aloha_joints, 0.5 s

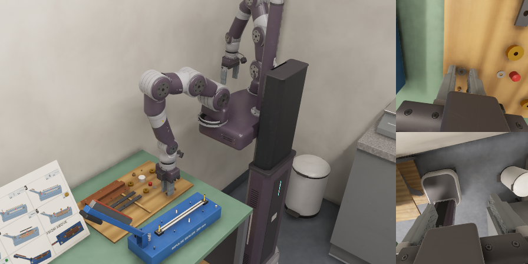R joints 20 8 10 135 0 27 -21, 304 -278 253, 0 0 -100, 0 -100 0, 94. L joints 81 54 12 133 0 -19 6, 97 416 36, 0 -1 -100, 100 -6 0, 23. Torso joints 780. Base. Camera -810 1409 1127, 52 -68 -51, -77 -63 5
[1.412, 0.950, 0.216, 2.315, -0.004, -0.331, 0.101, 0.25, 0.357, 0.144, 0.173, 2.349, 0.001, 0.477, -0.358, 1.00, 0.780, 0.000, 0.000, 0.000]

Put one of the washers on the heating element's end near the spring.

[1.414, 0.972, 0.224, 2.297, -0.003, -0.345, 0.098, 0.25, 0.357, 0.144, 0.173, 2.349, 0.001, 0.476, -0.357, 1.00, 0.780, 0.000, 0.000, 0.000]
